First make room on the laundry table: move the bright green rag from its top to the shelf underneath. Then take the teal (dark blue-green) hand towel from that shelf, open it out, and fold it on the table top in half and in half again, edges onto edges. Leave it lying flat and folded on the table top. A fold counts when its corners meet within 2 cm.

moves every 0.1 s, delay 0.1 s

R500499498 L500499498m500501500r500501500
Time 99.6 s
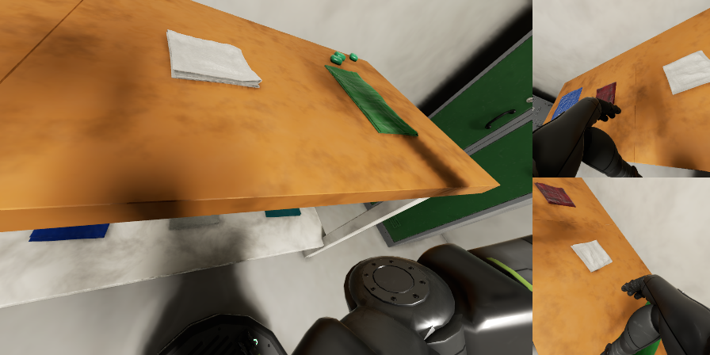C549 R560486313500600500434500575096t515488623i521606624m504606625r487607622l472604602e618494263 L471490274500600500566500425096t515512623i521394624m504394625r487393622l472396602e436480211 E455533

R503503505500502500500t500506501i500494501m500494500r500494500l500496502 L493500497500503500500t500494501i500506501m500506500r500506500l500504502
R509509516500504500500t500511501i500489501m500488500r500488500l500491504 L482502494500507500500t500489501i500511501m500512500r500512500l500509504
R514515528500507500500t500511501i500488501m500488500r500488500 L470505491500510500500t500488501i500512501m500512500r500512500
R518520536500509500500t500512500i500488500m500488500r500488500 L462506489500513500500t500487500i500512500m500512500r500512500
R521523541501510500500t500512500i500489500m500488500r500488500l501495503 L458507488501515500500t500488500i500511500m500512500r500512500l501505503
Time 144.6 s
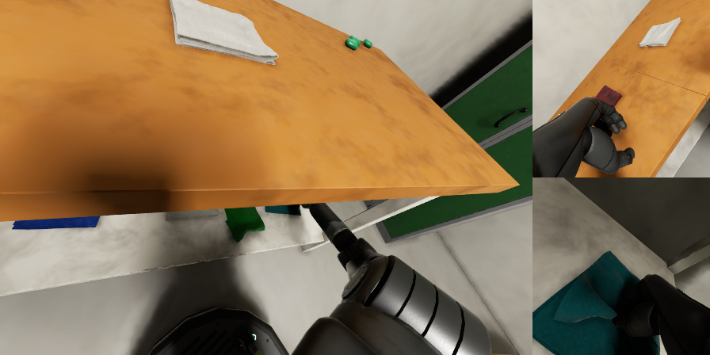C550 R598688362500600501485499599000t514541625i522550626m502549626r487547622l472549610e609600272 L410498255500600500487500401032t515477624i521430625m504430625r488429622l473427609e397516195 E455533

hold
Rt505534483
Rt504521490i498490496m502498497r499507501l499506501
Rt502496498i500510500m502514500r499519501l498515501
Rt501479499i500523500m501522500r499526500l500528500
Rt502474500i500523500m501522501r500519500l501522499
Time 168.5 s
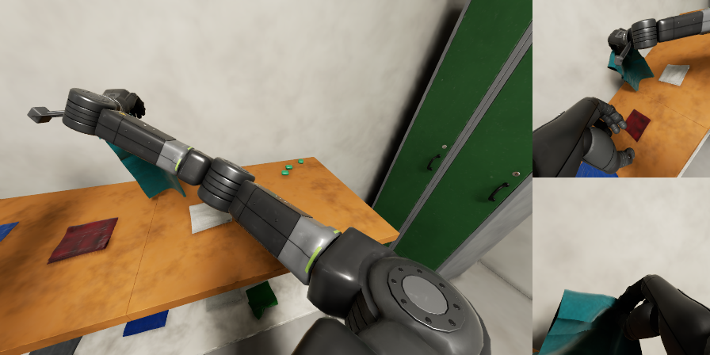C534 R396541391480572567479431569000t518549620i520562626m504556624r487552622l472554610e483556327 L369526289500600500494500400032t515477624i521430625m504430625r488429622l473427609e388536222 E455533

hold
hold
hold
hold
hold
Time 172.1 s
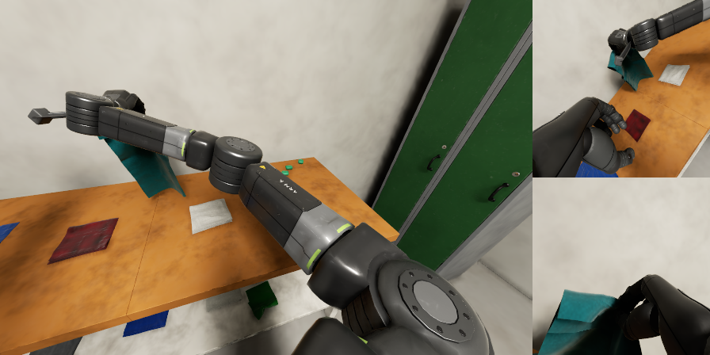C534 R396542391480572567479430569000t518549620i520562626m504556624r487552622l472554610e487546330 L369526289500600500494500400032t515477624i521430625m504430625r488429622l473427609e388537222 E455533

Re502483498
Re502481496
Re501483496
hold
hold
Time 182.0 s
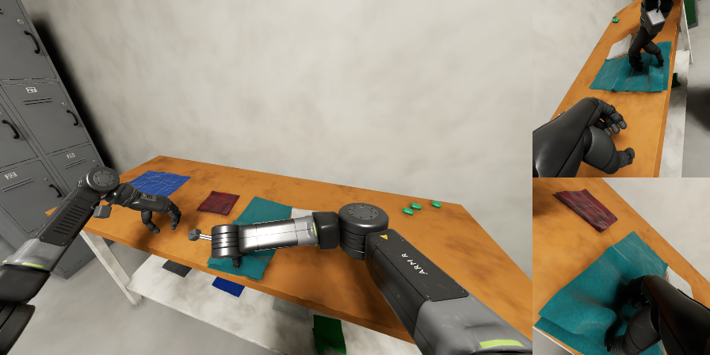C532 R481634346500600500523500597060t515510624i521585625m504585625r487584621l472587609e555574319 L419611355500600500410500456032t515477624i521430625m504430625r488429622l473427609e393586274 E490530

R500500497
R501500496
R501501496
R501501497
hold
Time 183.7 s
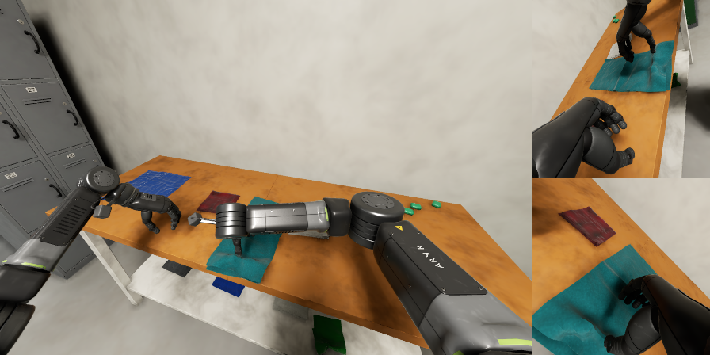C532 R484619349500600499511501599060t515509624i521585625m504585625r487584621l472587609e559568320 L419611355500600500410500456032t515477624i521430625m504430625r488429622l473427609e393586275 E490530

R509489511500492500500
R504494504
hold
hold
hold
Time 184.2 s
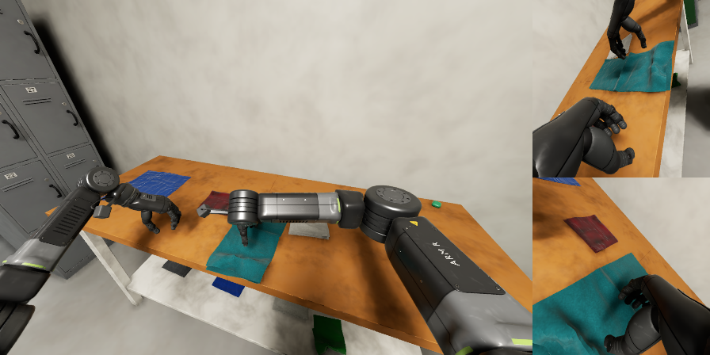C532 R486615353500600499502501600060t515509624i521585625m504585625r487584621l472587609e565564320 L419611355500600500410500456032t515477624i521430625m504430625r488429622l473427609e393586274 E490530

hold
L501498499
Re500502501 Le500503502
R501498499e500504502 L501498499e499505503
Re501506502 Le499506504
Re500506502 Le499506504
Re500507503 L502497499e499508504
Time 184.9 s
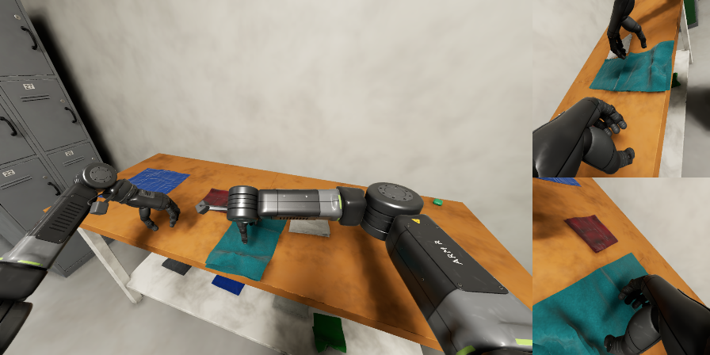C532 R486612352500600499502501600060t515509624i521585625m504585625r487584621l472587609e565562320 L419608354500600500410500456032t515477624i521430625m504430625r488429622l473427609e392584274 E490530

Re500508503 Le498510505
Re500509504 L501497499e498511506
R501498499e500510504 Le498512506
Re500511505 Le498512507
Re500511505 Le497512507
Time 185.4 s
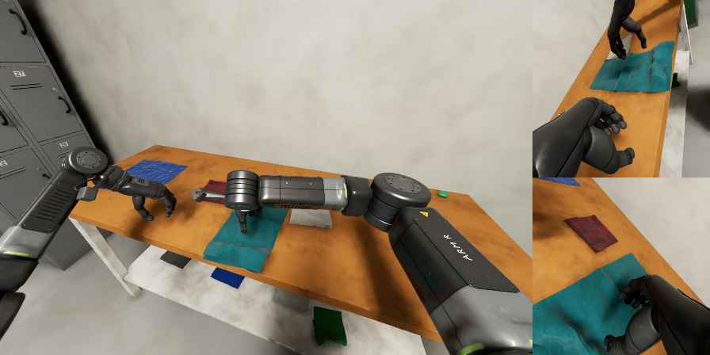C533 R487603349500600499502501600060t515509624i521585625m504585625r487584621l472587609e566557318 L420599351500600500410500456032t515477624i521430625m504430625r488429622l473427609e392581273 E490530

R501498499e499512506 L501498499e497513508
Re499513506 Le498514509
Re499513506 Le498514509
Re498512506 Le498513509
Re498513506 Le498513509
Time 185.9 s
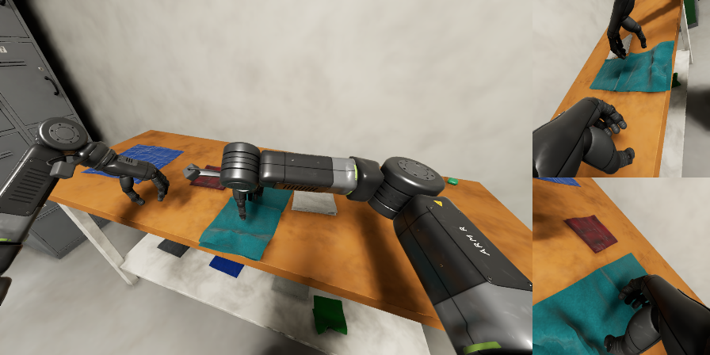C536 R488590343500600499502501600060t515509624i521585625m504585625r487584621l472587609e567551315 L421586345500600500410500457032t515477624i521430625m504430625r488429622l473427609e391575272 E490530

Re498513507 Le498513510
Re498513507 Le498514511
R501499499e497514508 Le499514511
Re497513507 Le499513511
Re497513507 Le499513511
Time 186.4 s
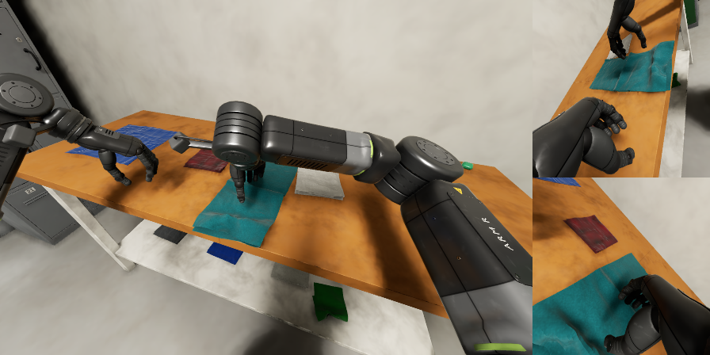C539 R489576336500600499502501600060t515509624i521585625m504585625r487584621l472587609e567544311 L422572338500600500410500457032t515477624i521430625m504430625r488429622l473427609e391568269 E490530

Re497513508 Le499513512
Re497512507 L501499499e499511511
R501500499e497509505 L501500499e500509508
Re498507504 Le500506506
R501500499
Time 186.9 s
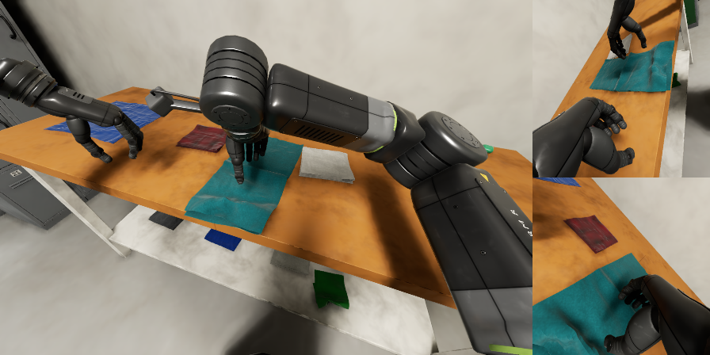C543 R491563328500600499503501600060t515509624i521585625m504585625r487584621l472587609e566536307 L424559330500600500410500457032t515477624i521430625m504430625r488429622l473427609e392561267 E490530

Re499506503 Le501505505
R501500500 L501500500
hold
hold
hold
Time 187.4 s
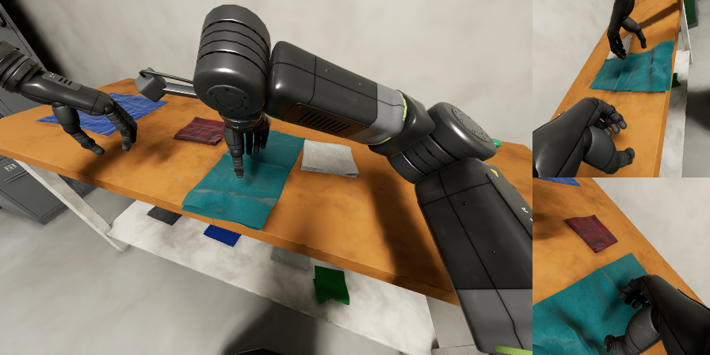C544 R491559326500600499503501600060t515509624i521585625m504585625r487584621l472587609e566534306 L424555328500600500410500457032t515477624i521430625m504430625r488429622l473427609e392559266 E490530

hold
hold
R503502513500497500500t500504500i500496500m500497500r500497500l500497500e508495498 L510503498e498501499
R504504528500494500500t500510500i500491500m500491500r500491500l500491500e514489496 L520506495e496501496
R506505541500492500500t500513500i500488500m500488500r500488500l500489500e515492496 L529508493e494500495
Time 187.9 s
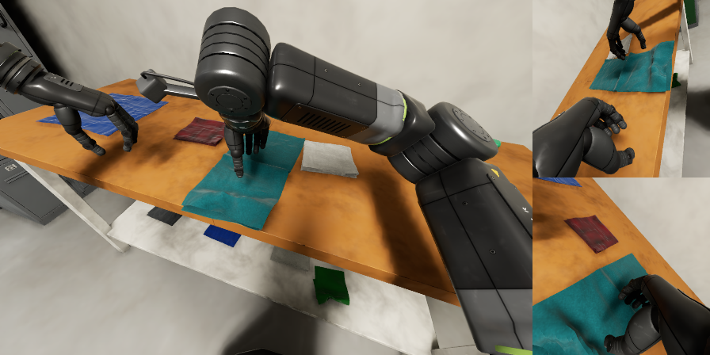C544 R492560328501600499501501600059t515510624i521584625m504584625r487584621l472586609e568533306 L426556328500600500410500457032t515477624i521430625m504430625r488429622l473427609e392559266 E490530

R507506549501491501500t500503500i500496500m500495500r500495500l500495500e510502499 L533509492e497502497
R507508553501491501500t500507499i500496499m500499499r500496500l500496500 L535511492e502507501
R506508555501490501500t500499500i500499500m500498500l500499500e499518504 L537511492500501499500e506509504
R506508553501490500500t500503500i500496500m500495500r500496500l500496500 L536511492
R506508553501490500500t500502501i500497501 L535511492
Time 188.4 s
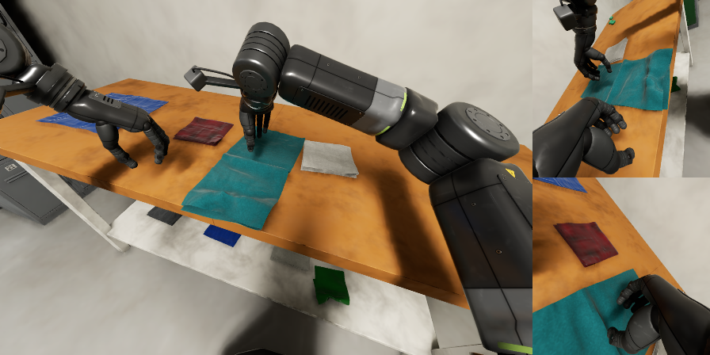C544 R494563354500600499485501599038t515521624i521574625m504575625r487573621l472576609e571535305 L442561325500600500409500458032t515477624i521430625m504430625r488429622l473427609e391561265 E490530

R506508554501490501500t500505500i500498500m500499500 L535511491
R507508553501490501500t501517496i500492499m500496499 L536510492500501500500
R506507550501490500500t500502500i500498500m500499500 L533510492
R505507546501491500500t499496500i500501500 L530509493
R503505537501493501500t499491502 L524507494
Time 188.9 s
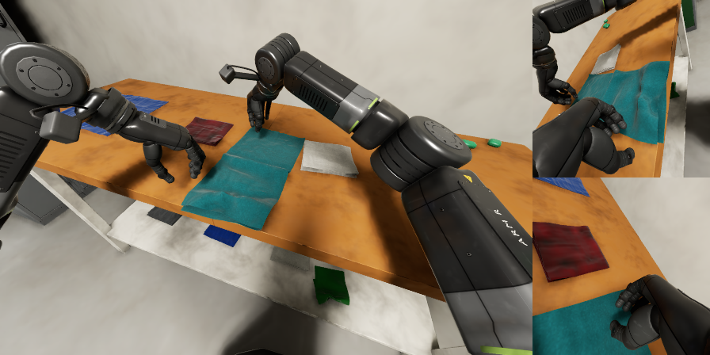C544 R497568382500600499467501594021t516532622i521567625m504569625r487571621l472573609e561540307 L461567321500600500409500459032t515477624i521430625m504430625r488429622l473427609e396566269 E490530

R502504527501495501500 L519505495
R502502514501497500500 L511503496
hold
hold
hold
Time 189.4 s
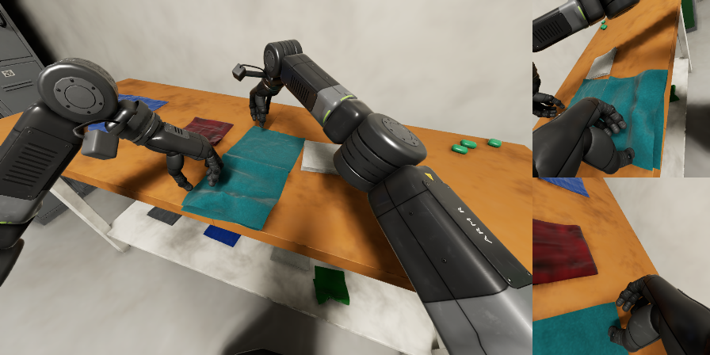C544 R498570394500600500459500591032t515523624i521571625m504570625r487571621l472573609e546539306 L469570319500600500409500459032t515477624i521430625m504430625r488429622l473427609e399568271 E490530

hold
hold
hold
R500500497 L499499500
hold
L500499499
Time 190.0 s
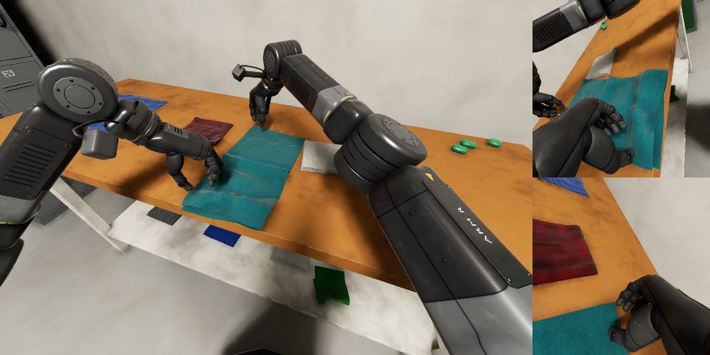C544 R498570394500600500460500591032t515523624i521571625m504570625r487571621l472573609e547539306 L469570319500600500409500459032t515477624i521430625m504430625r488429622l473427609e399568271 E490530

hold
hold
R500507498 L500508496
R500515499 L499516494
R500518499 L499518495
R500513498 L500513497
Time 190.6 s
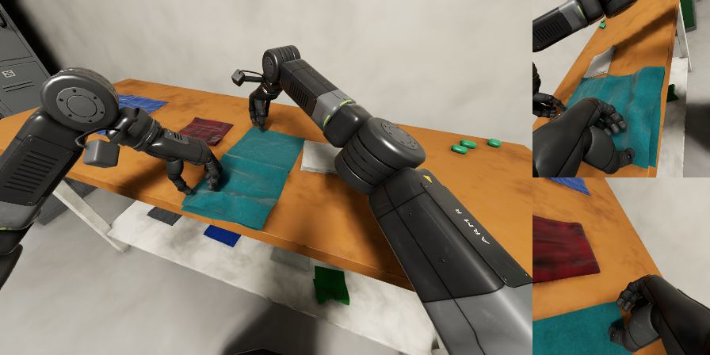C544 R498574395500600500460500592032t515523624i521571625m504570625r487571621l472573609e548541307 L468574318500600500409500459032t515477624i521430625m504430625r488429622l473427609e398570270 E490530

R500507497 L500507498
R501501498 L501502499
hold
hold
hold
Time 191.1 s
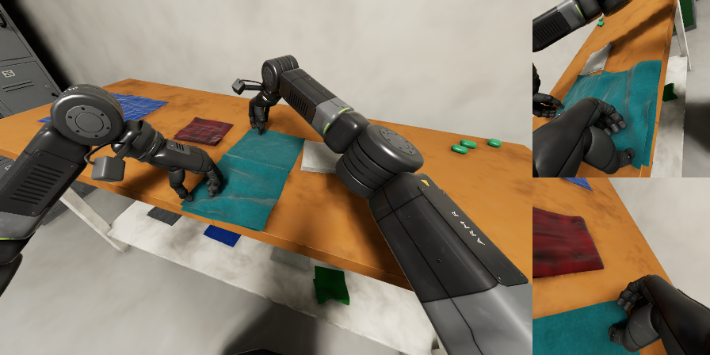C544 R497577395500600500460500591032t515523624i521571625m504570625r487571621l472573609e549544307 L468578317500600500409500459032t515477624i521430625m504430625r488429622l473427609e397572268 E490530

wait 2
R501500498
hold
Lt499500500
hold
R501500498 L500499499
Ri500499501
Lt500501500
hold
Rt500505500i500495500m500495500r500495500l500495500 L501499500t500495500i500504500m500504500r500505500l500505500
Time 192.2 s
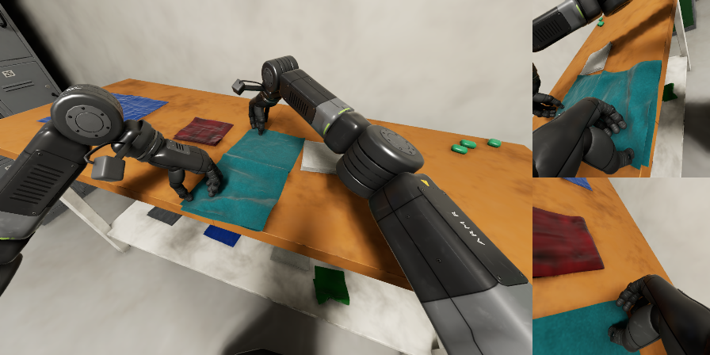C544 R497577394500600500460500591032t515523624i521570626m504570625r487571621l472573609e549544307 L468577317500600500409500459032t515477624i521430625m504430625r488429622l473427609e397572268 E490530

R501500498i500493499
Rt500505500i500493499m500495500r500495500l500495500 Li500504500m500504500r500505500l500505500
Rt500505500i500494500m500495500r500495500l500494500 Lt500495500i500504500m500504500r500505500l500505500
R501499498i500496500m500495500r500495500l500494500 Lt500495500i500504500m500504500r500505500l500505500
Rt500505500i500496500m500495500r500495500l501494500 Li500504500m500504500r500505500l500505500
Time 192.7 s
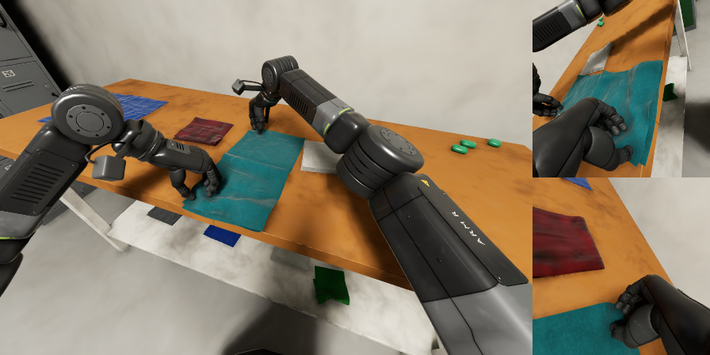C544 R497578394500600500460500591018t515529625i521562625m504563625r487564621l472565610e549544307 L468577318500600500409500459020t515471625i521435625m504435625r488436622l472434609e397572268 E490530

Rt500505500i500494500m500495500r500495500l501494500 Lt500495500i500505500m500504500r500505500l500505500
R501499498t500505500m500495500r500495500l500494500 L501500499t500495500i500505500m500504500r500505500l500505500
Rt500505500i500495500m500495500r500495500l500494500 Lt500495500i500505500m500504500r500505500l500505500
Rt500505500i500494500m500495500r500495500l500494500 L501499499t500495500i500505500m500504500r500505500l500505500
Rt500505500i500494500m500495500r500495500l500494500 Lt501495500i500505500m500504500r500505500l500505500
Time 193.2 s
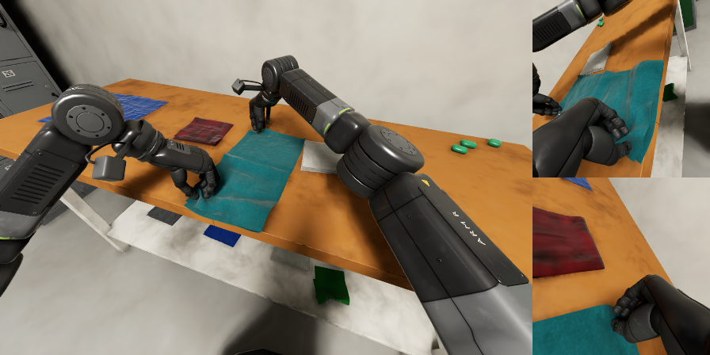C544 R497577394500600500460500591004t515536625i521555626m504555625r487556622l472556610e549544307 L468577317500600500409500459007t514464625i521442625m504441625r488444622l472442609e397572268 E490530

Rt500505500i500494499m500495500r500495500l500494500 Lt501494500i500506500m500505500r500506500l500506500
Rt500506500i500494498m500495500r500495500 Lt500494500i500506500m500505500r500506500l500506500
Rt500506500m500495500r500495500 Lt500493499i500506499m500505500r500506500l501505500
Rt500507499 Lt500492499i500507498m500505500
Rt501508497m500498499 Lt500496499i500505499m500506500
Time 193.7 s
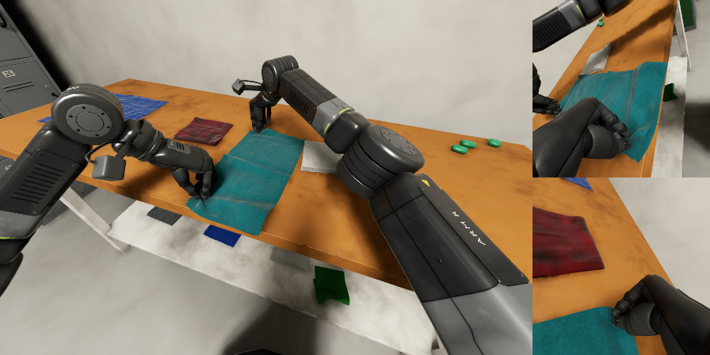C544 R497577394500600500460500591000t515541626i521550625m504549626r487549622l472549610e549544307 L468577317500600500409500459000t515461626i521447626m504446626r487452622l472450610e397572268 E490530

Rt502521491i498489496m500495497 Li500504499m500507499
Rt504531484i498483492m501492495 Lt502483494i499510496m500505497
Rt505533483i498480491m501491495 Lt503469488i498515494m501507495
Rt505531484 L500499499t505460482i497520491m501509494
R501500498 Lt505461482
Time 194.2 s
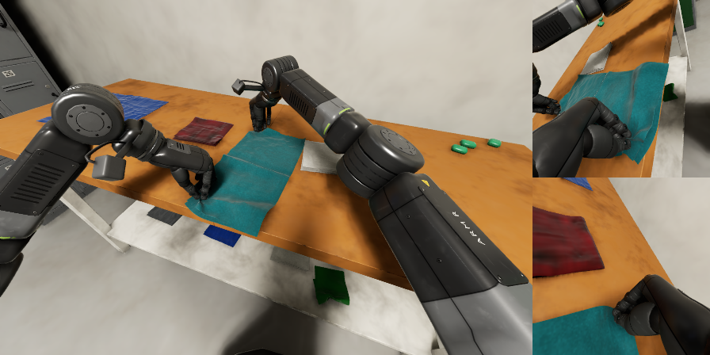C544 R497577394500600500460500591000t514546623i521552626m503547625r487547622l472549610e549544307 L468577317500600500409500459000t515461626i523449626m504449626r487454622l473451609e397572268 E490530

L501499500
R502499497
L502499500t506463482
hold
R500500497 L501499500
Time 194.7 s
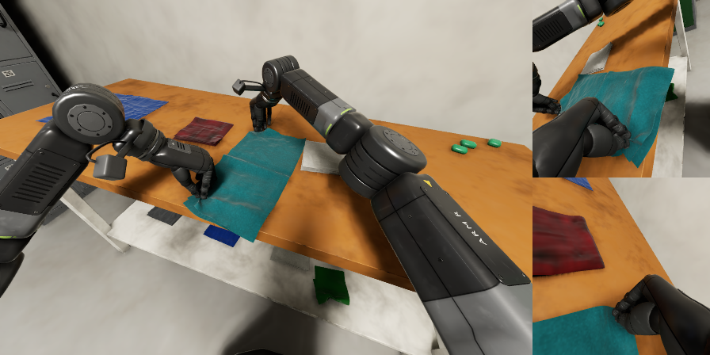C544 R498577394500600500460500591000t513547623i521551626m502547625r487547622l472549610e550544307 L468577318500600500409500459000t513459626i522449626m503449626r487454622l473451609e397572268 E490530

L501500500
R501499497
L501500500
hold
hold
hold
